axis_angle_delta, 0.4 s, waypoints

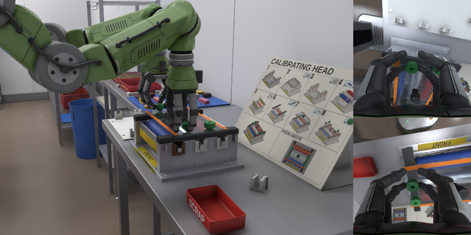R 438 -122 119, 0 0 -100, 13 99 0, 21, tips 18 -19 146, 18 19 147, -18 21 147, -18 -20 147. L 455 113 120, 0 0 -100, 99 14 0, 22, tips 19 19 147, 18 -19 147, -18 -21 147, -18 20 147. Base. Camera 98 -925 381, 36 89 -27, 93 -38 0

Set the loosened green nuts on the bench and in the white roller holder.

right position: 0.4 -1.4 0.0; rotation: 0.00 0.00 1.00 48.8; gripper: 2.2; thumb: 0.0 0.0 0.0; index: 0.0 0.0 0.0; middle: 0.0 -0.6 -0.2; ring: 0.0 0.4 -0.1
left position: -1.2 -0.8 0.0; rotation: 0.00 0.01 1.00 50.7; gripper: 2.2; thumb: 0.0 0.0 0.0; index: 0.0 -0.1 0.1; middle: 0.0 0.6 -0.1; ring: 0.0 -0.4 -0.1
base: 0.0 0.0 0.0
